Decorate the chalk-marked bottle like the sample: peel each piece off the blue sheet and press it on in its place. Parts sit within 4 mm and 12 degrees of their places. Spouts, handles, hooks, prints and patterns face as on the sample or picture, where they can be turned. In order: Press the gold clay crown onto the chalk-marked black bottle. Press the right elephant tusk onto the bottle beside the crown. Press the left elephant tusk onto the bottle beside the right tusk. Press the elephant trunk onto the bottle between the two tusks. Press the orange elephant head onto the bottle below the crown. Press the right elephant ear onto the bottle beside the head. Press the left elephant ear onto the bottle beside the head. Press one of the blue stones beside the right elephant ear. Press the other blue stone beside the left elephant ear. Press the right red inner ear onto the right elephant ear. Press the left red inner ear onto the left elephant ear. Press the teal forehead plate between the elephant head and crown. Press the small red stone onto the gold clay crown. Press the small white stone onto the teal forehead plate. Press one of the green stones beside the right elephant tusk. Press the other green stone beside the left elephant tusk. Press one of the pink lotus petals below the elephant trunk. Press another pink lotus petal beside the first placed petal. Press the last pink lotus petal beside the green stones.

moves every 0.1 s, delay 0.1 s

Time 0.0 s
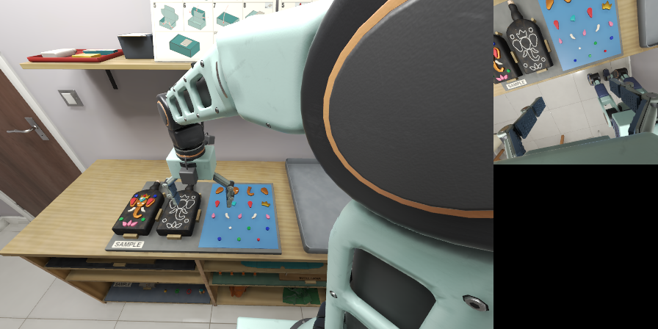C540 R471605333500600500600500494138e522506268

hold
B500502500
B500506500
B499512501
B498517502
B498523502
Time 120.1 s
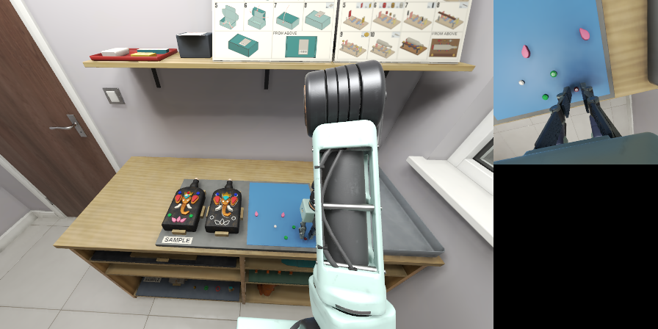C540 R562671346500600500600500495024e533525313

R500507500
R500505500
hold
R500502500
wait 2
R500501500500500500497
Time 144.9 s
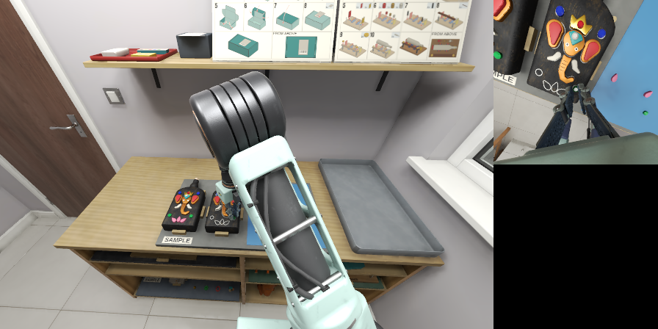C540 R488658362500600500580500560008e498526301

hold
R500503500
R500507500
R500508500
hold
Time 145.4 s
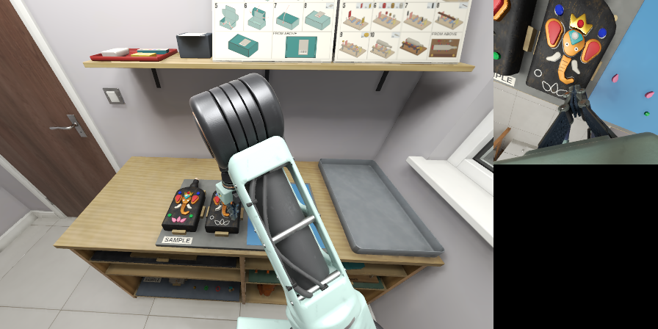C540 R488659362500600500580500560000e498527302

hold
R500491500
R503479500e503491488
R518481499500504500500
R534494498500510500527
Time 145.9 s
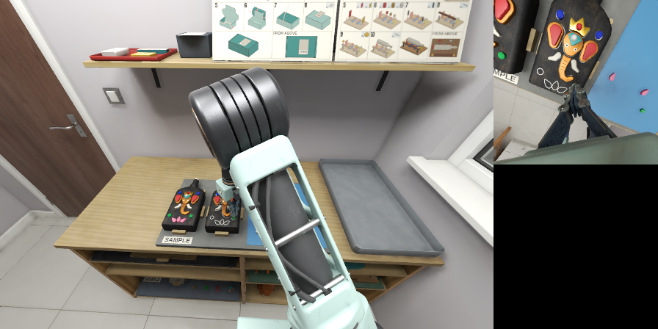C540 R490653362500600500580500560000e499525299

R543503499500517500500
R546507498499522499500
R546508497499525499500
R547509497500526500500
R546510498500526500500
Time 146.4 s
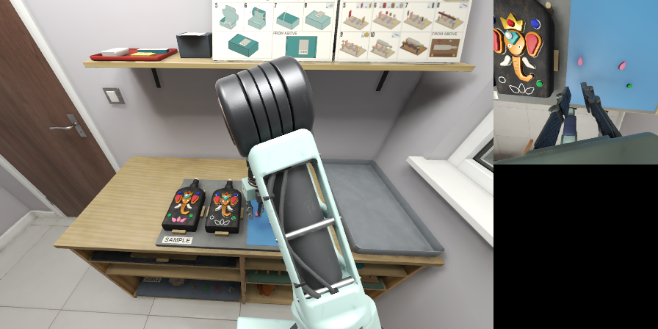C540 R513656360500600500597500526027e506522301

R546510498500526499500e507505512
R545511497500526499500e507507513
R545512497500526499500
R545513498500526500500
R543514498500526500500
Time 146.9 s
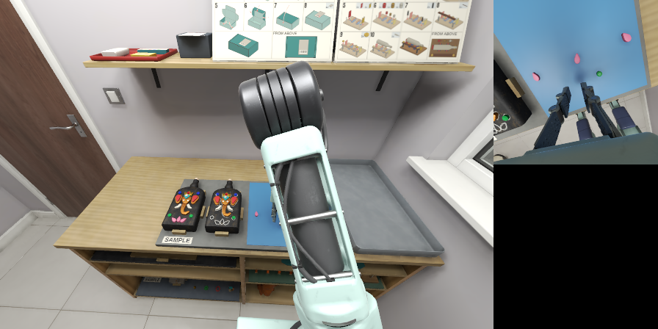C540 R538662359500600500597500477027e512525308

R536513498500522499500
R526511498500517499500
R514508499500511500500
R506505500500506500500
hold
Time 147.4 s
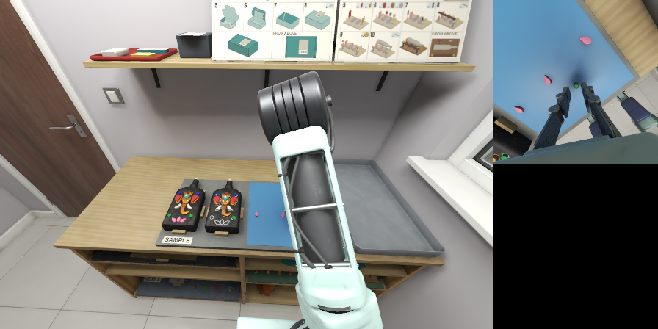C540 R553668358499600500585500447027e518529315

R500501500
hold
hold
hold
R500504500
R501509501
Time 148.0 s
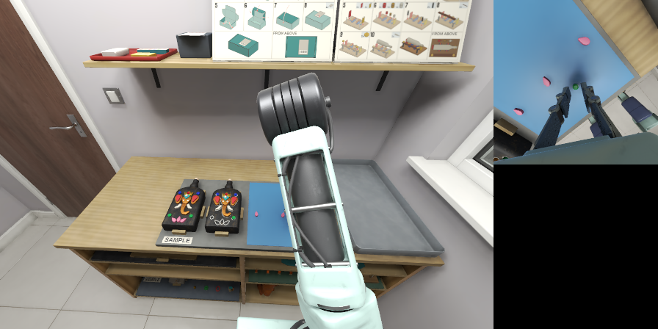C540 R553668358500600500584500446027e518530316

R501510501
R500509500
R500507500
R500505500
hold
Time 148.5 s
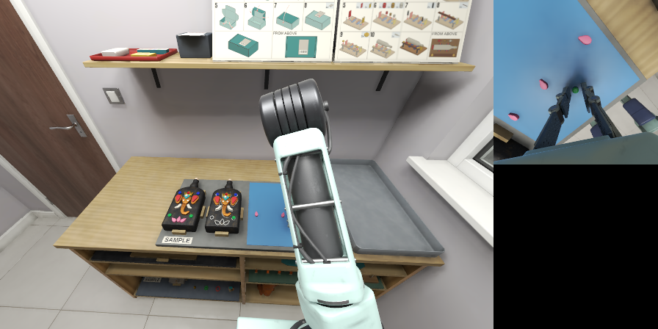C540 R553673358500600500584500446027e519533319

R500502500
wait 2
R500501500500500500497
R500500500500500500492
hold
R500499500
R500499500500500500490
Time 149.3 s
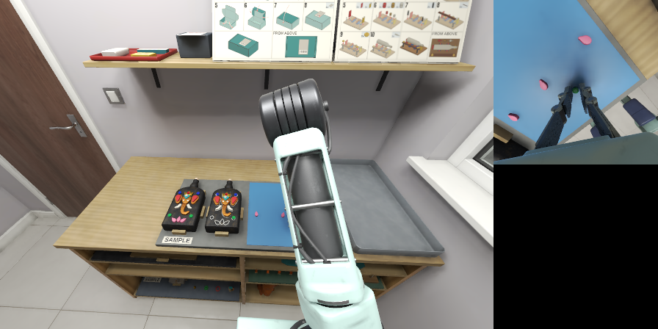C540 R553673358500600500584500446019e519533319

hold
hold
R500500500
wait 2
R500496500
R498491500
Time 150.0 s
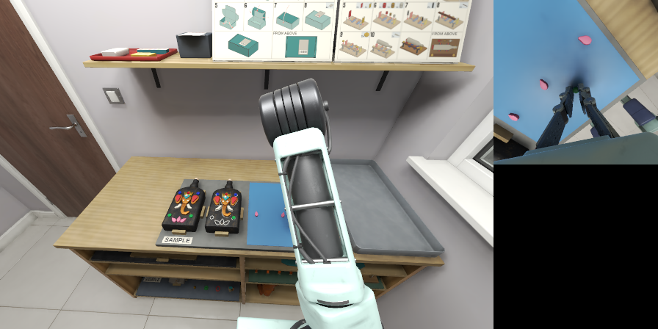C540 R553673358500600500584500446014e519533319

R490486500e489493490
R480483501e482492486
R466482502
R457483502
R451484502
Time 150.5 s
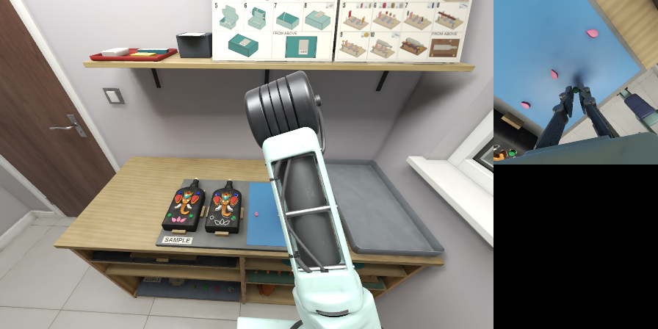C540 R544665359500600500584500446014e513528312

R450486502
R449488503
R450490503e475501483
R449491503
R448492502
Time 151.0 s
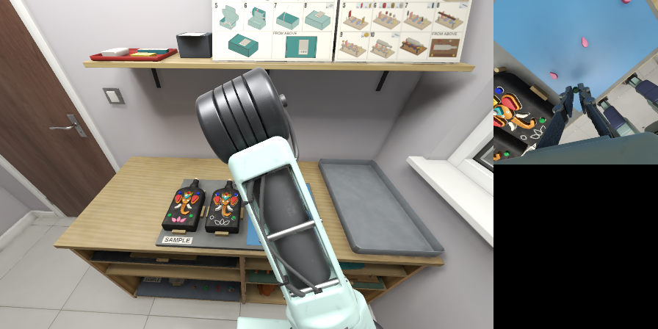C540 R517658360500600500584500446014e499526301

R449492502
R449493503
R449495503
R449497503e478511491
R450499503
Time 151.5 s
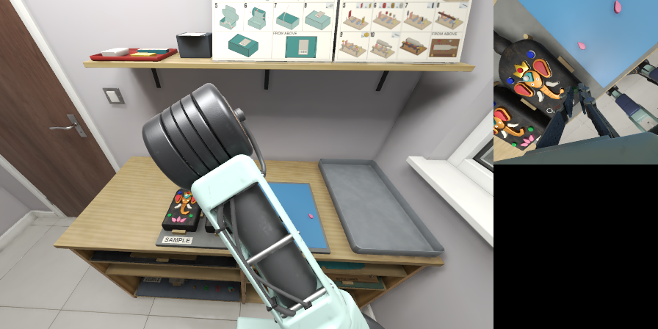C540 R492654361501600500584500446014e487529294

R454502502
R463505501
R474507501
R486507501
R494505501
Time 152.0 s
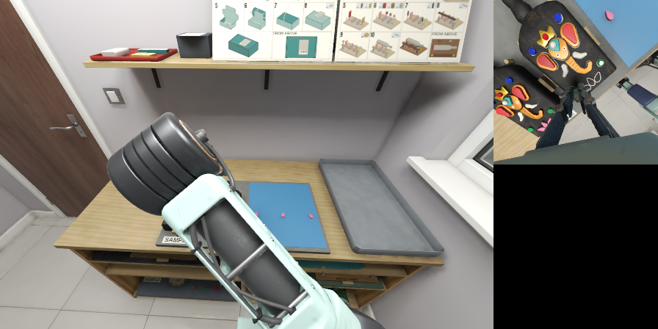C540 R467655363501600500584500446014e478536292

R499503500
R500501500
hold
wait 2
R500501500
R500504500
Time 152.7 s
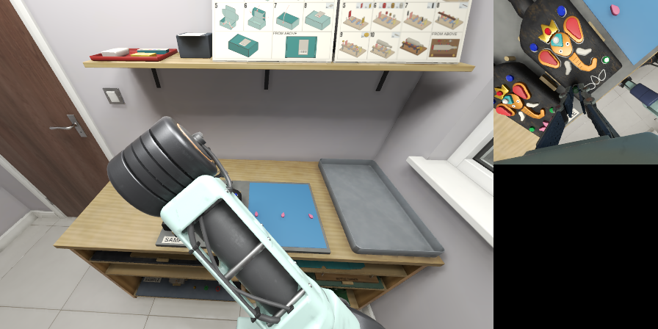C540 R465657363500600500584500446014e477537292

R500507499
R500508499
R500506500
R500504500
hold
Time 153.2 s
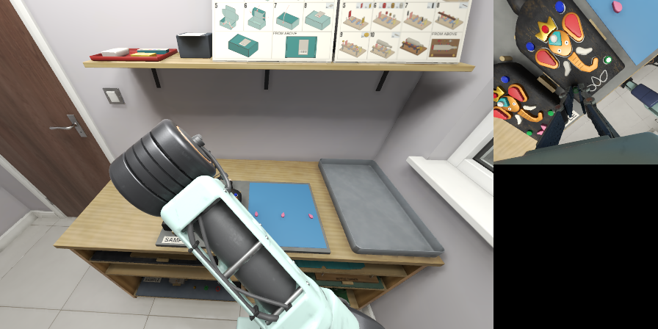C540 R465660363500600500584500446014e477538293

R500501500
hold
hold
R500501500500500500510
R500501500500500500506
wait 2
R500497500
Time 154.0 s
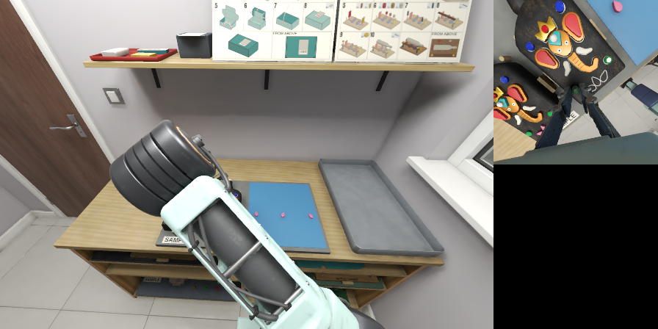C540 R465660363500600500584500446020e476538293

R500492500
R500491500500500500480
hold
hold
hold
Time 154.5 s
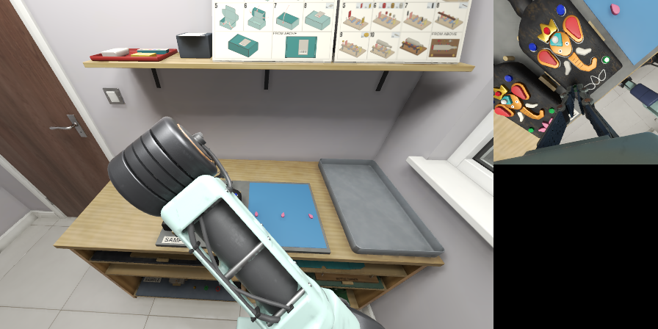C540 R465657363500600500584500446003e477537292

R500503500
R500508500
R500508500
R500505500
hold
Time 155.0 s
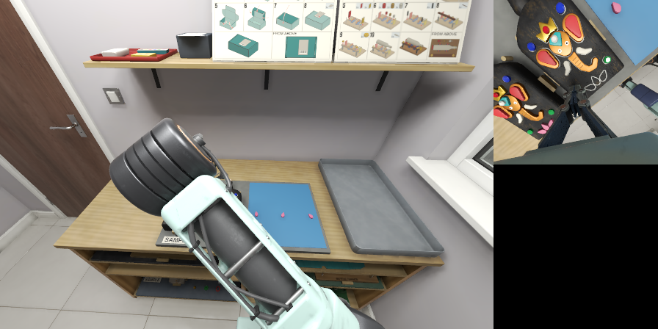C540 R465659363500600500584500446000e477538293

hold
R500491500
R503479501500499500500
R517477504500497500500e510488497
R533487508499494500527e513490504
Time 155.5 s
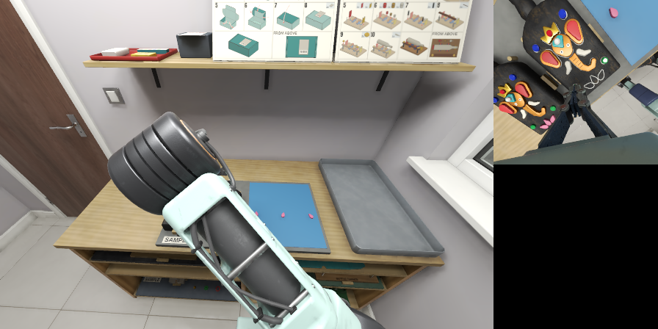C540 R466653363500600500585500447000e479535292

R541495511500490500500
R545499511500487500500
R545503511500485500500
R545507511500484500500
R544510511500484500500
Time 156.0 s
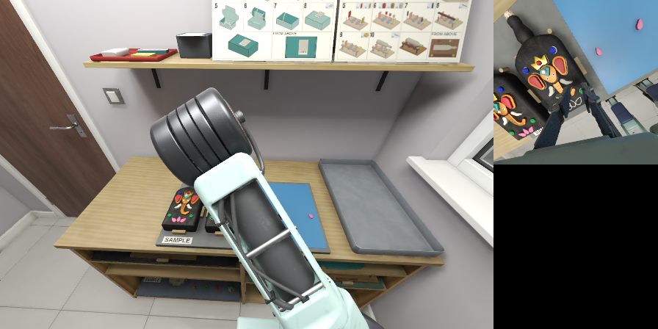C540 R490652369500600500594500467027e488530297

R543513510500484499500
R539520509500485499500
R535525508500485500500
R524525505500487500500e511512520
R513523503501490500500e505511514
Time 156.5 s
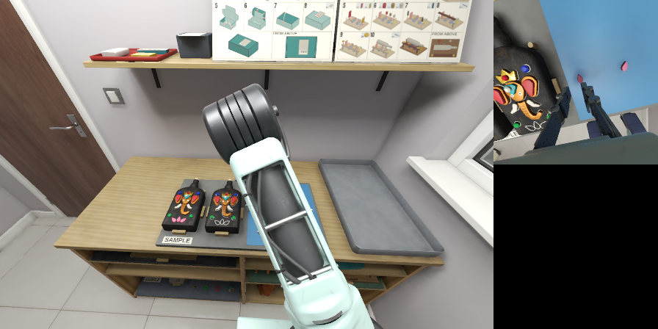C540 R511662373500600500600500496027e500532309

R504515501501494500500e502507508
R502508500500497500500
R500503500
hold
hold
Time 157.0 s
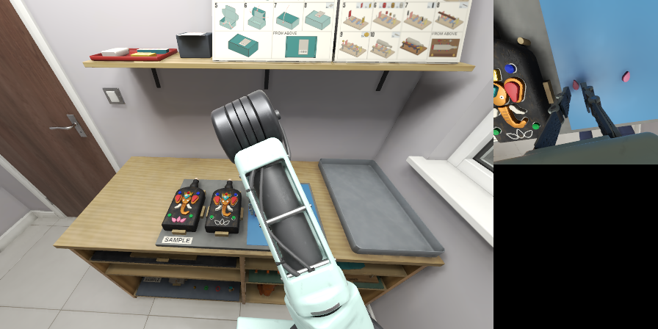C540 R513668374500600500600500504027e501536314

R500500500
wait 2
R501504501500499500500
R501509502
R501510502
R500509500
R499507500
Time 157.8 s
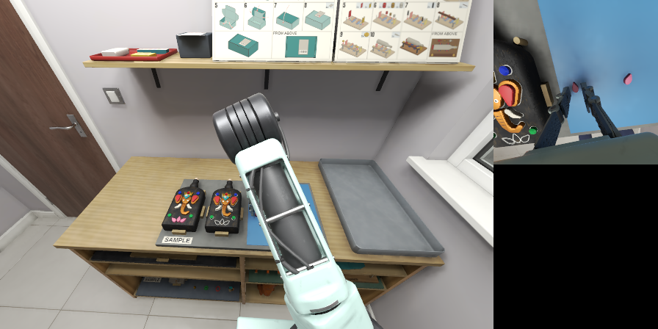C540 R513671374500600500600500505027e501538316

R499505500
hold
R500502500
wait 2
R500501500500500500497
R500500500500500500493
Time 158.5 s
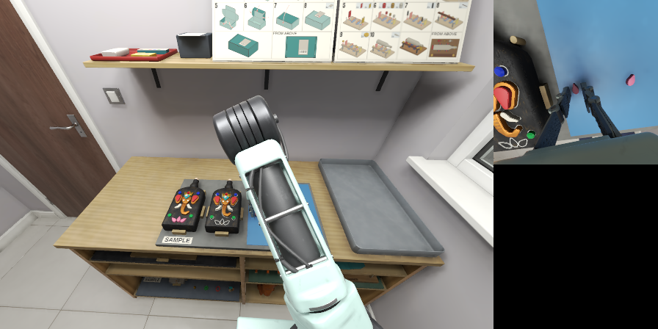C540 R513673375500600500600500505027e501538317

hold
R500499500500500500489
hold
hold
hold
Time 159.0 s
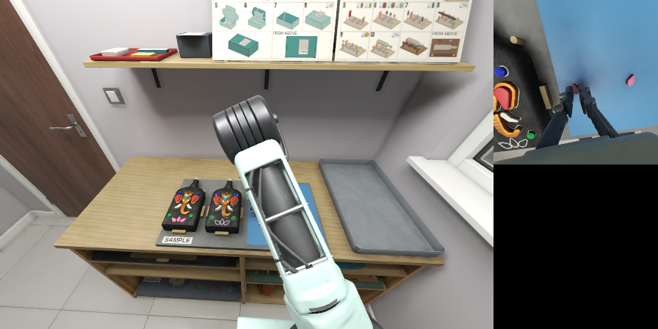C540 R513673374501600500600499505014e501538317

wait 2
R500496500
R499490500
R497482498500501500500
R493475496500502500500
R484471492499502500500
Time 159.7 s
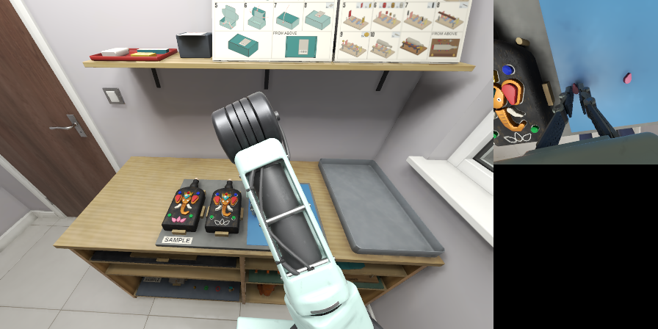C540 R513668374500600500600500504014e501536314

R475470489499502500500
R469474486500502499500
R466480483500502500500e485489474
R464486482500502500500
R462491482499502500500
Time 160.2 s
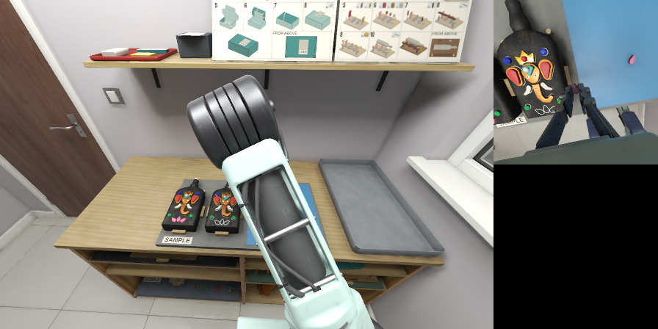C540 R499654368500600501600500500014e496527301

R461496482499502500500
R462501482500502500500
R470507485500502500500
R479511489
R489511495500501501500
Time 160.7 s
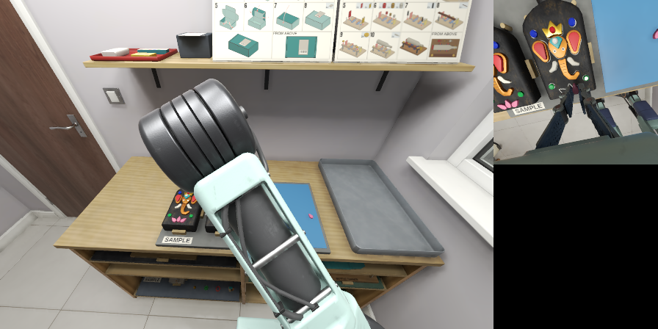C540 R479653358501600500600499496014e489527292

R497507499
R500503500
hold
hold
hold
hold
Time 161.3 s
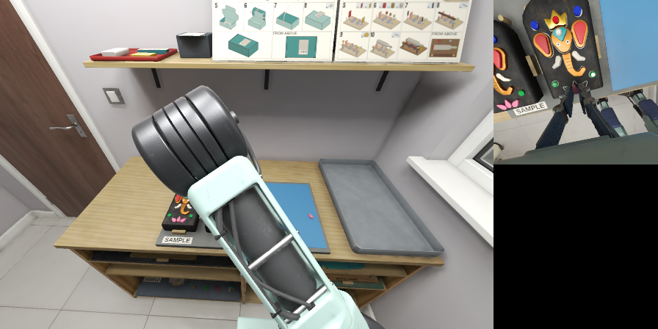C540 R476656357500600500600500495014e487528292

R500502500
R499504500
R499507499
R500509499
R501508500
R500505501500501500500
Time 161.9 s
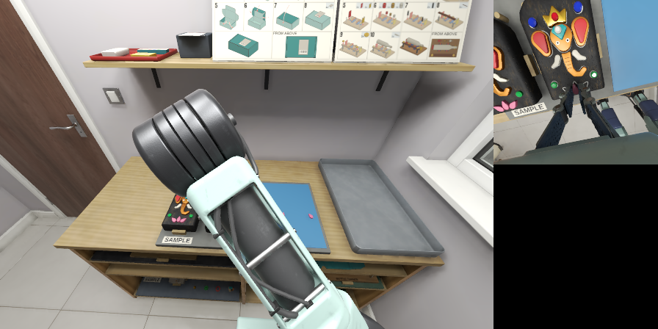C540 R476659356500600500600500495014e486529293

hold
hold
R500500500500500500510
R500500500500500500506
hold
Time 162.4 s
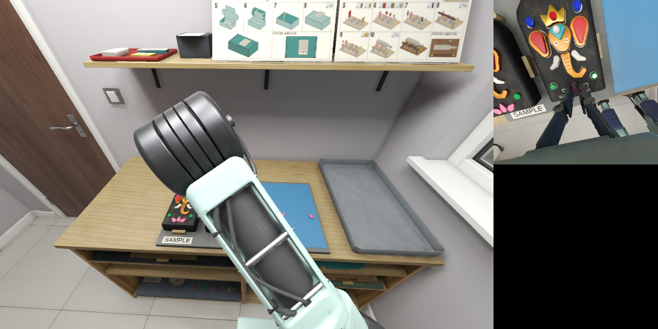C540 R476660357500600500600500495015e486530294

hold
hold
R500495500
R500491500500500500480
R500493500
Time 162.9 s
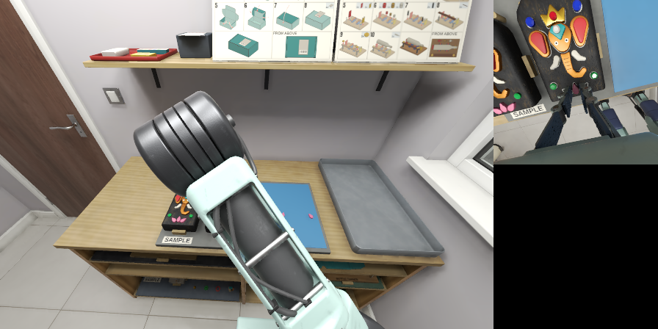C540 R476659357500600500600500495020e486530293

R500497500
hold
R500501500
R500505500
R500509500
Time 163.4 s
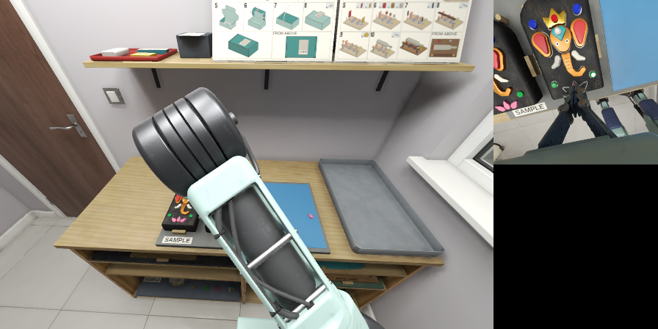C540 R476658357500600500600500495000e487529293

R500507500
hold
hold
R500491500
R503480501e504491490
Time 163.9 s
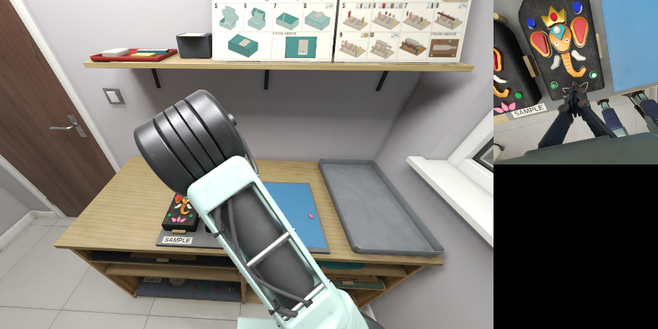C540 R476659357500600500600500495000e486529294

R517481505500503500500
R533493509499506500528
R544503512499510500500
R549507512500513500500
R550509512500515500500
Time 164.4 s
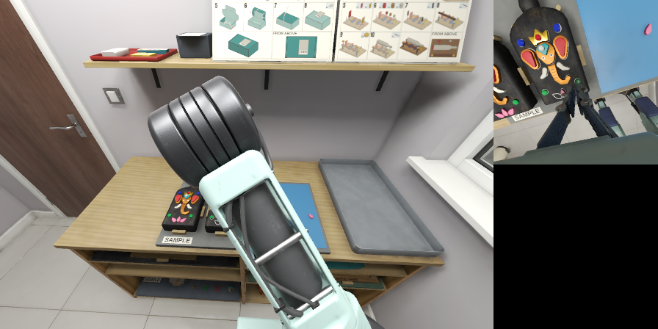C540 R489654360500600500599500486012e492526294

R551510513500516500500
R550510513500516499500e510508520
R550510513500516499500e510510520
R549511513500516500500e513511522
R549512513501516500500
